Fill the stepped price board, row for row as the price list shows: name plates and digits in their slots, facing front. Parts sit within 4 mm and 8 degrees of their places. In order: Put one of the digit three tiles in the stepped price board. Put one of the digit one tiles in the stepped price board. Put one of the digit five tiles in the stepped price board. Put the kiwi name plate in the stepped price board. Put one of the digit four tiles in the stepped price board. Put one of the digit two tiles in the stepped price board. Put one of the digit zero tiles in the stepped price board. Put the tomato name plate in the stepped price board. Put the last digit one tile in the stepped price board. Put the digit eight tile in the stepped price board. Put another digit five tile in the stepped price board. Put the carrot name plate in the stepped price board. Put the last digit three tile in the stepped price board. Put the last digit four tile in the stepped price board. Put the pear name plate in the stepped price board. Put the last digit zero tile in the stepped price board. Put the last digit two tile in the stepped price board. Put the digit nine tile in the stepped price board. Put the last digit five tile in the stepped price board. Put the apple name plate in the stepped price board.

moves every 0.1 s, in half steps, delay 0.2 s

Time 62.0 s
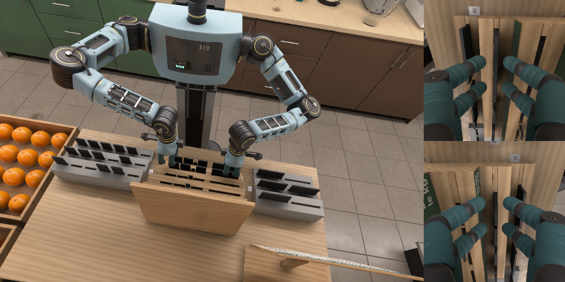C554 R475693367500600500514500599019t519482631i519518631m481518631r481483631e408616393 L535695360498600501487500401019t519518631i519483631m481482631r481518631e598654402

R362484485 L602488489
R360490485 L608496487498502498500
R358494486e425506573 L610502487
R358496486e433508573 L610506487
R358500485e443508571 L608510487
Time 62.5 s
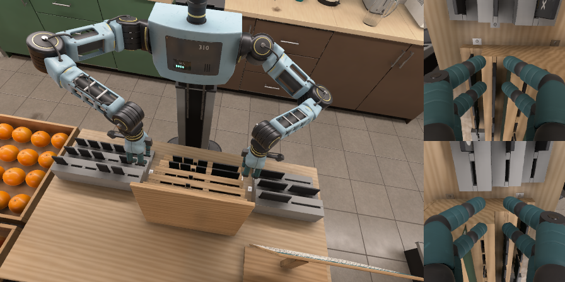C554 R449688364501600500514500599019t519482631i519518631m481518631r481483631e390615406 L553692357498600500487500401019t519518631i519482631m481482631r481518631e607647409

R362506485e451514565 L604514489
R374518487e461516556 L592520489
R392530489e472520540 L580526491
R424546493e486518520 L560530493498502496500
R454556496 L546532496
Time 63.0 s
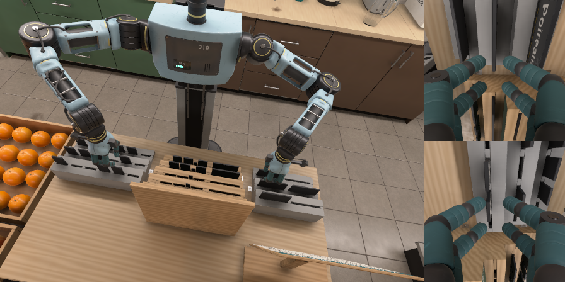C554 R422690361501600500514499599019t519482631i519518631m481518631r481483631e378617420 L574695354498600500486500401019t519518631i519482631m481482631r481518631e615641418

R478552500498500502500 L528530500
R492540502 L516524500
R498524502 L506514502500500500500
R500512502 L502506502
hold
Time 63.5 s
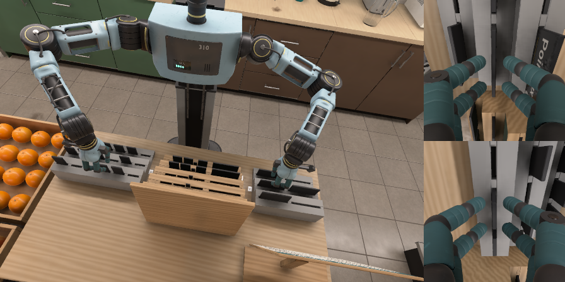C554 R414699360500600500514500599019t519482631i519518631m481518631r481483631e376620423 L582701353500600500486500401019t519518631i519482631m481482631r481518631e616640421

hold
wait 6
R502502502500498500500t500504500i500495500m500496500r500505500
R502506502
Rt500504500i500495500m500496500r500505500
Rt500504500i500495500m500496500r500505500
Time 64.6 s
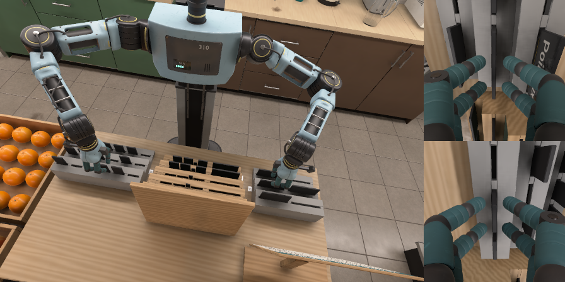C554 R414700360500600500514500599018t519483631i519517631m481517631r481483631e376621422 L582701353500600500486500401019t519518631i519482631m481482631r481518631e616640421

Rt500504500i500495500m500496500r500505500
R500498502t500505500i500495500m500496500r500505500
R500486502t500505500i500495500m500496500r500505500
R500472502t500501500i500499500m500499500r500501500
R500444502t500504498i500491496m500493497r500507497
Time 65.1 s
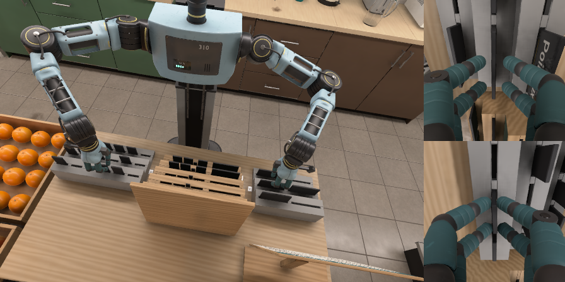C554 R415701360500600500514500599004t519490631i519510631m481511631r481491631e376621422 L582701353500600500486500401019t519518631i519482631m481482631r481518631e616640421

R500420504t500509496i500484492m500485493r500514493
R502396504t500512494i500480489m500481490r500519490
R510384508e498466512
R534390516m500483491e506462500
R564404527502500500500 L500498502
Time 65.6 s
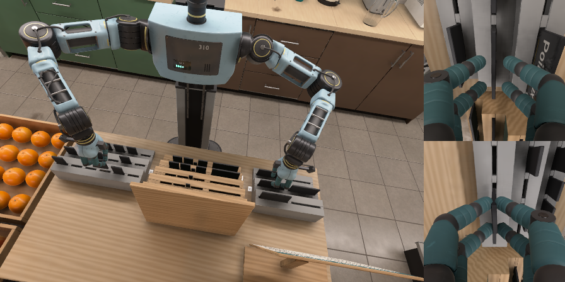C554 R415690360500600500514500599001t519491631i519508631m481509630r481492631e375619424 L582701353500600500486500401019t519518631i519482631m481482631r481518631e616640421

R596428535
R620448541
R636468539
R644482534e557466429
R648494526e573466419
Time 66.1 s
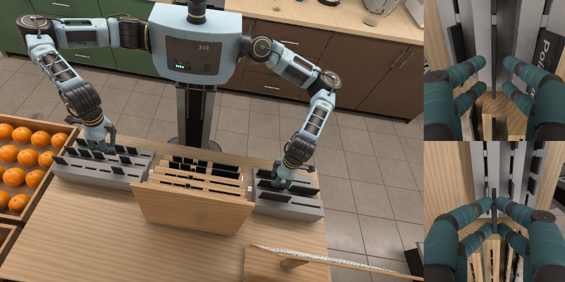C554 R428672365500600500514500599000t519491630i519508631m481509630r481492631e377612422 L582701353500600500486500401019t519518631i519482631m481482631r481518631e616640421

R650502516e587470415
R652506506e599478413
R652510496e611486415
R652510486e621492421
R650512476e629500429
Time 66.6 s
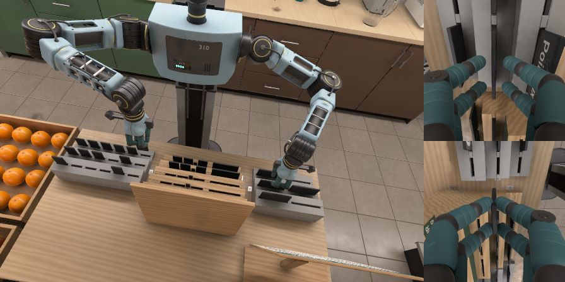C554 R457670368499600500514500599000t519491630i519508631m481509630r481492631e392605407 L582701353500600500486500401019t519518631i519482631m481482631r481518631e616640421

R646516466e635510437
R642520458e637520447
R631530451e634528459
R619538449
R596546455
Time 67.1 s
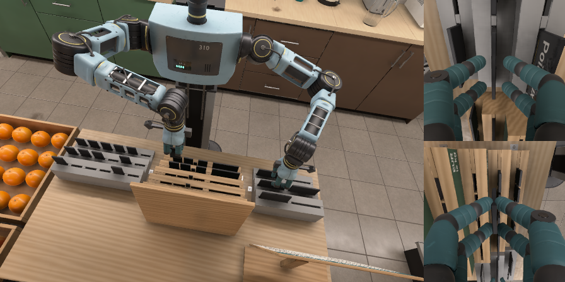C554 R486672362499600501514499599000t519491630i519508631m481509630r481492631e417605392 L582701353500600500486500401019t519518631i519482631m481482631r481518631e616640421

R572552463
R544548478
R524540488
R510526496
hold
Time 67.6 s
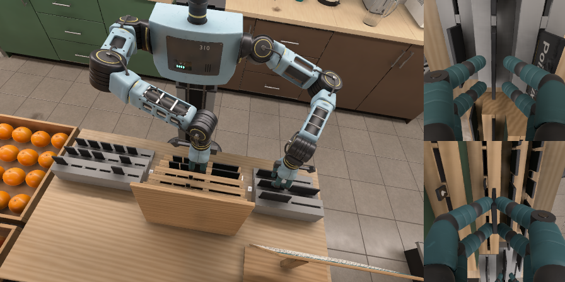C554 R505681353499600501514499599000t519491630i519508631m481509630r481492631e437613387 L582701353500600500486500401019t519518631i519482631m481482631r481518631e616640421

hold
hold
hold
hold
R496500496
R494500492498502500500
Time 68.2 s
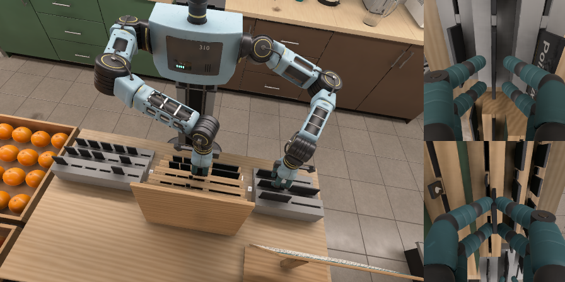C554 R506684352500600500514500599000t519491630i519508631m481509630r481492631e439615387 L582701353500600500486500401019t519518631i519482631m481482631r481518631e616640421

R494502490500504500500
R494504490
R496506492500504498500
R496510494
R496512498
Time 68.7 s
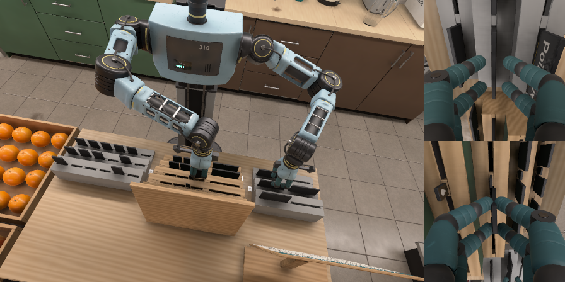C554 R506685350500600501515499599000t519491630i519508631m481509630r481492631e439615387 L582701353500600500486500401019t519518631i519482631m481482631r481518631e616640421

R498514500
R498514502
R498512502
R498512502
R498512502
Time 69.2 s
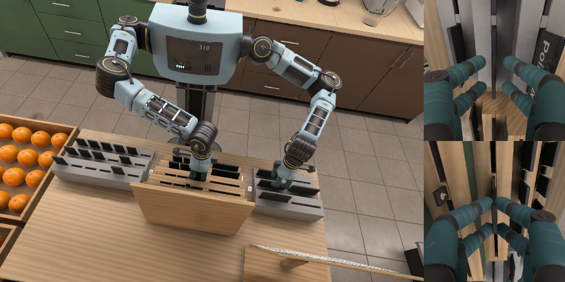C554 R505688350501600500516500599000t519491630i519508631m481509630r481492631e439617387 L582701353500600500486500401019t519518631i519482631m481482631r481518631e616640421

R498512504
R498512504
hold
hold
hold
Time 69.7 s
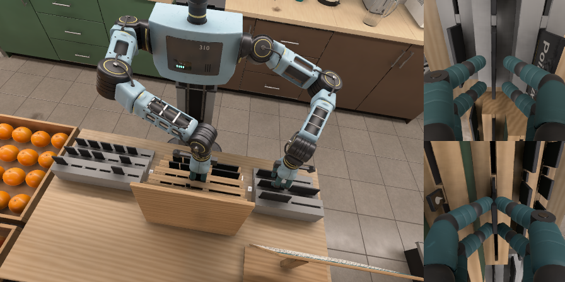C554 R505690350501600500516500599000t519491630i519508631m481509630r481492631e440618387 L582701353500600500486500401019t519518631i519482631m481482631r481518631e616640421

hold
hold
hold
R496498502
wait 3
R496502502t500507497i500488494m500489495r500512494
Rt500502499i500497499m500497499r500503499
R498500504t500499500i500502500m500502500r500498500
R498494506t500496500i500503500m500503500r500496500e506494500
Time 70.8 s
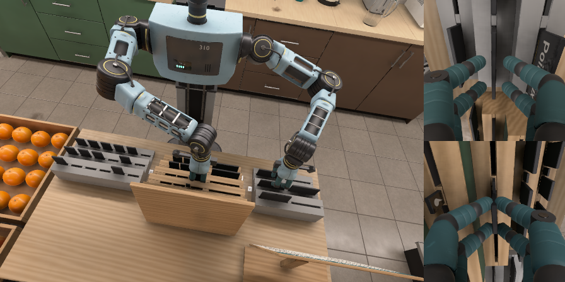C554 R505691350501600500516500599001t519491631i519508631m481509630r481492631e439619387 L582701353500600500486500401019t519518631i519482631m481482631r481518631e616640421

R498484506t500493500i500507500m500506500r500492500e502486502
R496472506t500492500i500508500m500507500r500491500
R488456506t500495500i500506500m500505500r500494500
R474448510
R444456523
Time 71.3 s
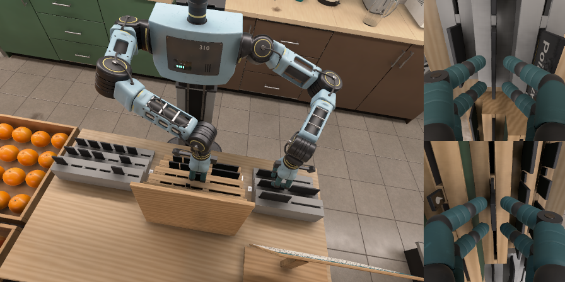C554 R505688350501600500516500599017t519483631i519516631m481516631r481484631e439617387 L582701353500600500486500401019t519518631i519482631m481482631r481518631e616640421

R414470535e410470511
R388490545e390476517
R375506551e378482527
R369518553e378490535
R367522555502498502500
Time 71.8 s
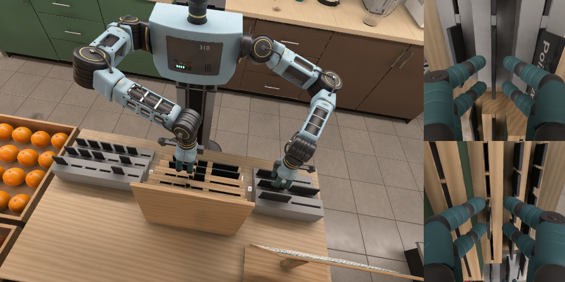C554 R494682354501600499516500599019t519482631i519518631m481518631r481482631e426611388 L582701353500600500486500401019t519518631i519482631m481482631r481518631e616640421

R367526555
R367526555
R367528555e387510571
R367528555e391512581
R367528555e399516589
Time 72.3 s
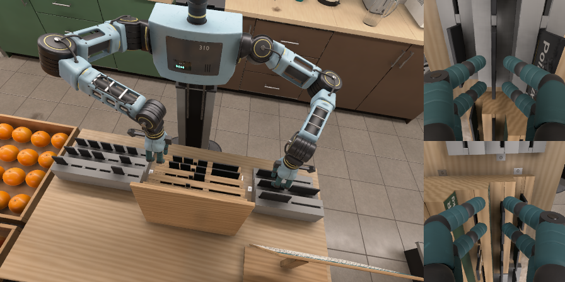C554 R465686366501600499515500599019t519482631i519518631m481518631r481482631e401610398 L582701353500600500486500401019t519518631i519482631m481482631r481518631e616640421

R367528555e401524601
R367528555500498502500e409528611
R367528555e419534619
R367528555
R369528555
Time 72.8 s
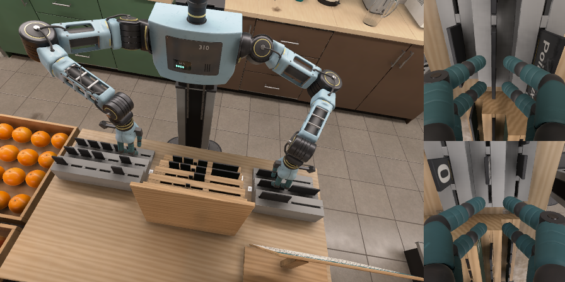C554 R439692376501600499515500599019t519482631i519518631m481518631r481482631e380614417 L582701353500600500486500401019t519518631i519482631m481482631r481518631e616640421

R367530555
R369530555
R367534555
R371538553
R381548551
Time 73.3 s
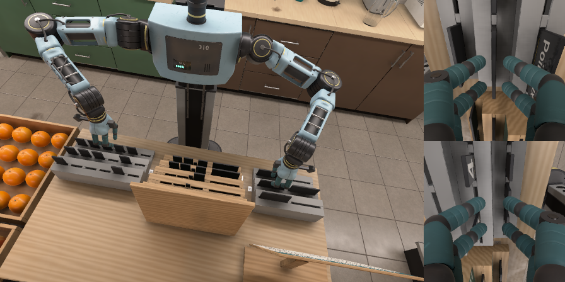C554 R413698387501600499515501599019t519482631i519518631m481518631r481482631e368624445 L582701353500600500486500401019t519518631i519482631m481482631r481518631e616640421

R396558545e505516578
R424566533
R454568520
R478556510500498502500
R492542506
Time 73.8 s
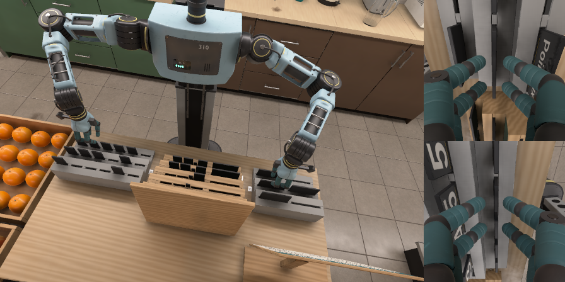C554 R394707395501600499515500599019t519482631i519518631m481518631r481482631e368630465 L582701353500600500486500401019t519518631i519482631m481482631r481518631e616641421

R498524504
hold
R500504502
hold
hold
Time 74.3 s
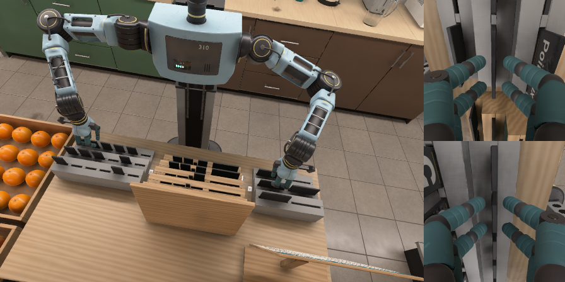C554 R391715396500600500514500599019t519482631i519518631m481518631r481482631e368630463 L582701353500600500486500401019t519518631i519482631m481482631r481518631e616641421

hold
hold
hold
R502500502
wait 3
R502500502t500504500i500495500m500496500r500505500
R502502502502502500500
Rt500504500i500495500m500496500r500505500
R502502502t500504500i500495500m500496500r500505500
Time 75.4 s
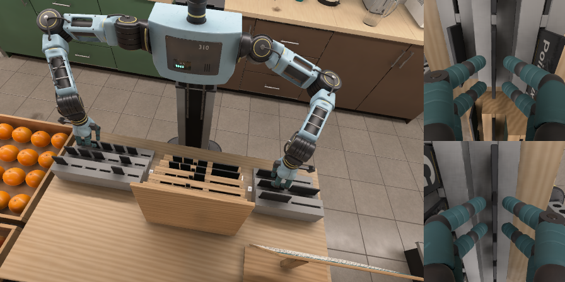C554 R391715396500600500514500599016t519484631i519516631m481516631r481484631e368630463 L582701353500600500486500401019t519518631i519482631m481482631r481518631e616641421

Rt500504500i500495500m500496500r500505500
R502498502t500504500i500495500m500496500r500505500
R500488502t500504500i500495500m500496500r500505500
R500472502t500499500i500499500m500501500r500501500
R500446502t500504498i500492496m500493497r500508496
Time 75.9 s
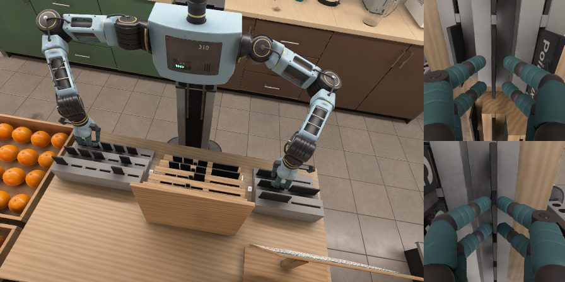C554 R391716396500600501515499599004t519489631i519510632m481511631r481491631e368629462 L582701353500600500486500401019t519518631i519482631m481482631r481518631e616641421

R502422502t500509495i500485492m500486493r500514492
R502396502t500512494i500481490m500481491r500519490
R510382498r500517491
R532384490
R560394477
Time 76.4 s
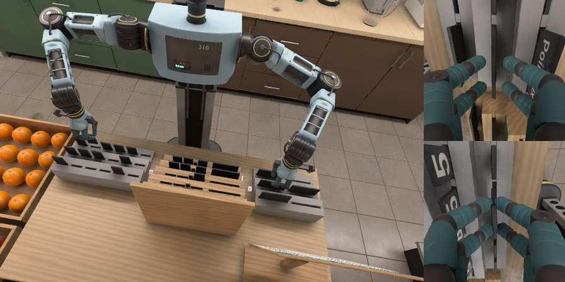C554 R391702396500600500515500599001t519491630i519508631m481510630r481493630e369630467 L582701353500600500486500401019t519518631i519482631m481482631r481518631e616641421

R590416465
R612434457
R627454451
R633466449
R637476449
